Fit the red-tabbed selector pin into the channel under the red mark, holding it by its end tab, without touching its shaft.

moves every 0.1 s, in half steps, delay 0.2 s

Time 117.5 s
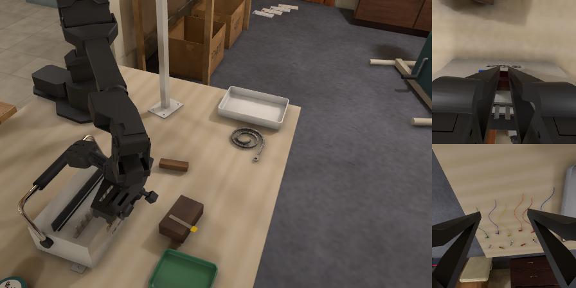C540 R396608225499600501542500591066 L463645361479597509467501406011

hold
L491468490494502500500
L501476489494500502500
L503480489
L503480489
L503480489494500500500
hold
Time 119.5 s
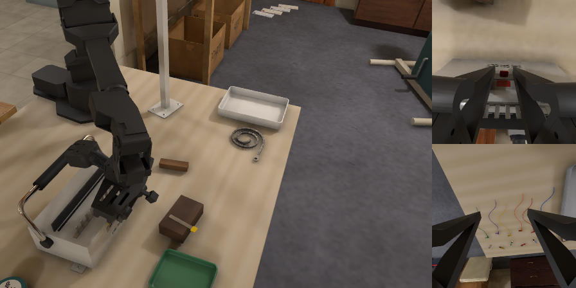C540 R396608225499600501542500591066 L464644361479597509467501406025

L538416488
L534408489497498499500
L527418491
L521434493
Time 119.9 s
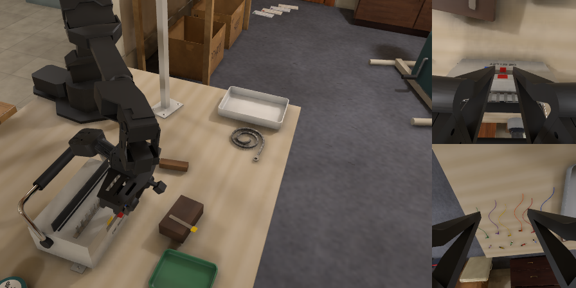C540 R396608225499600501542500591066 L468635359479597508467500406025

L513456496
L510472497
hold
hold
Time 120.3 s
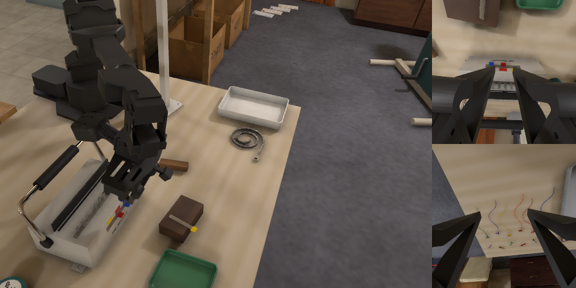C540 R396608225499600501542500591066 L471627359479597508467501405025

hold
hold
hold
hold
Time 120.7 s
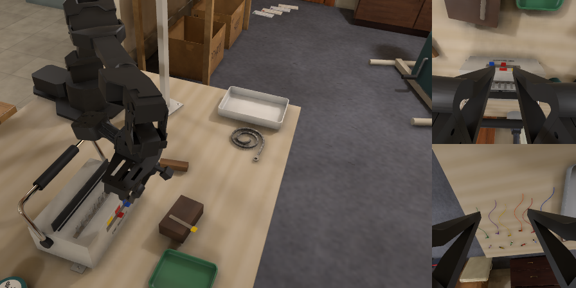C540 R396608225499600501542500591066 L471627359479597508467501405025

hold
hold
hold
hold
